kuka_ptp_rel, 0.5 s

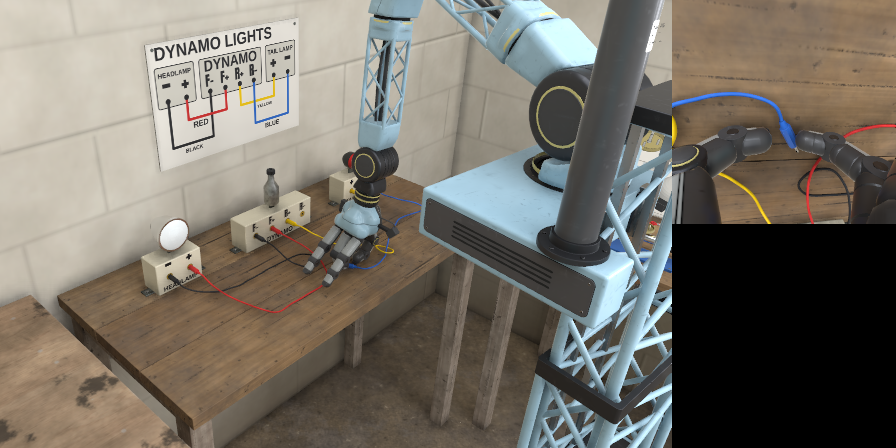R joints 9 62 7 122 -17 -8 -88, 562 19 858, 9 14 -99, -16 98 12, 23, tips 0 -24 157, 30 123 158, 0 22 161, -30 124 157. Torso joints 753. Base. Camera -369 865 1692, 66 -56 -50, -64 -77 3

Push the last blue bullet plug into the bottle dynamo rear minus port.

PTP_REL {A1 -9.11, A2 0.12, A3 -6.61, A4 0.82, A5 4.53, A6 -2.57, A7 1.34}
GRIP(23.2)
SET_ring({ring_x 0.0, ring_y 0.8, ring_z -1.0})
